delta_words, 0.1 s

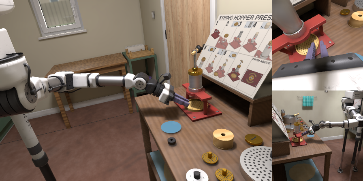R 165 406 722, 83 52 -18, -21 0 -98, 17. Base. Camera 467, -6 40 92, 99 15 0

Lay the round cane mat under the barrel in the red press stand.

R left 32 up 18 away 8 tipaway 0 open 33
